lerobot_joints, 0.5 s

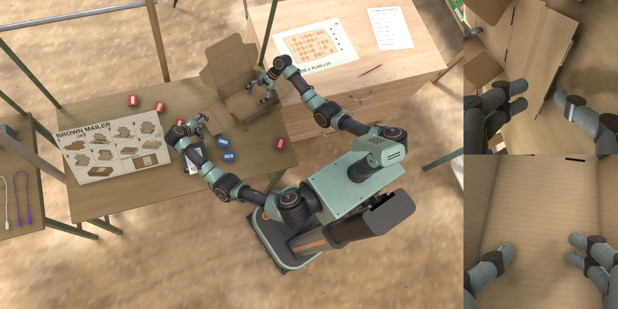R joints 50 -7 48 29 -95 -1, 641 -37 23, -2 55 -83, 98 15 8, 59, tips 0 -38 146, 12 38 146, -12 37 147. L joints 42 21 55 64 -92 -76, 645 265 41, 21 -71 -67, -28 61 -74, 28, tips 0 23 146, 12 -22 146, -12 -22 146. Torso joints 695. Base. Camera 40 595 1601, 24 -22 -95, -54 -84 6
{"right_j1.pos": 49.9, "right_j2.pos": -7.3, "right_j3.pos": 47.8, "right_j4.pos": 29.1, "right_j5.pos": -95.0, "right_j6.pos": -1.4, "right_grip.pos": 46, "right_thumb_x.pos": 0.0, "right_thumb_y.pos": -38.4, "right_thumb_z.pos": 145.5, "right_index_x.pos": 11.5, "right_index_y.pos": 37.7, "right_index_z.pos": 146.5, "right_middle_x.pos": -11.5, "right_middle_y.pos": 37.0, "right_middle_z.pos": 146.6, "left_j1.pos": 41.6, "left_j2.pos": 21.4, "left_j3.pos": 54.8, "left_j4.pos": 63.6, "left_j5.pos": -92.3, "left_j6.pos": -75.5, "left_grip.pos": 22, "left_thumb_x.pos": 0.0, "left_thumb_y.pos": 23.2, "left_thumb_z.pos": 145.6, "left_index_x.pos": 11.5, "left_index_y.pos": -21.7, "left_index_z.pos": 146.5, "left_middle_x.pos": -11.5, "left_middle_y.pos": -21.7, "left_middle_z.pos": 146.3, "t1.pos": 694.6, "forward.pos": 0.0, "left.pos": 0.0, "turn_left.pos": 0.0}

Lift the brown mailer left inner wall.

{"right_j1.pos": 49.1, "right_j2.pos": -7.3, "right_j3.pos": 46.3, "right_j4.pos": 28.6, "right_j5.pos": -92.1, "right_j6.pos": -2.8, "right_grip.pos": 45, "right_thumb_x.pos": 0.0, "right_thumb_y.pos": -33.3, "right_thumb_z.pos": 145.6, "right_index_x.pos": 11.5, "right_index_y.pos": 38.1, "right_index_z.pos": 146.5, "right_middle_x.pos": -11.5, "right_middle_y.pos": 44.0, "right_middle_z.pos": 147.6, "left_j1.pos": 39.4, "left_j2.pos": 19.7, "left_j3.pos": 55.2, "left_j4.pos": 66.6, "left_j5.pos": -88.4, "left_j6.pos": -72.9, "left_grip.pos": 22, "left_thumb_x.pos": 0.0, "left_thumb_y.pos": 22.9, "left_thumb_z.pos": 145.7, "left_index_x.pos": 11.5, "left_index_y.pos": -21.7, "left_index_z.pos": 146.5, "left_middle_x.pos": -11.5, "left_middle_y.pos": -22.0, "left_middle_z.pos": 146.4, "t1.pos": 693.4, "forward.pos": 0.1, "left.pos": -0.1, "turn_left.pos": 0.0}
